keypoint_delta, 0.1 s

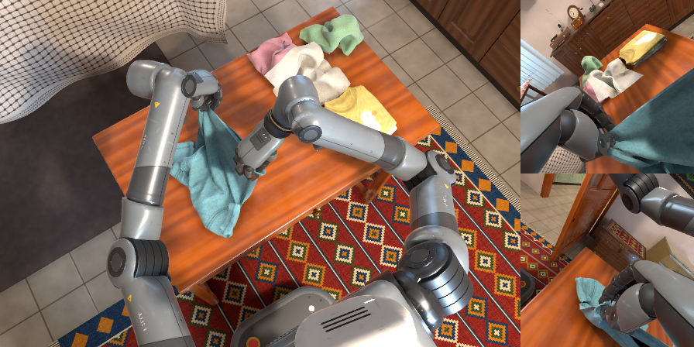R -14 912 361, -1 100 -1, -84 -2 -54, 0, tips 16 46 120, 25 59 124, 6 58 124, -13 54 121. L -138 913 527, -3 100 0, -78 -2 -63, 0, tips 17 -43 121, 24 -56 124, 6 -56 123, -13 -52 121. Base. Camera 1834, -1 93 36, 100 1 0

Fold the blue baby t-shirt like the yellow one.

R486481491495501498495500498t504523488i499483493m500492497r500500500 L486480492497500501497500500t504475487i499517493m500507497r500500500
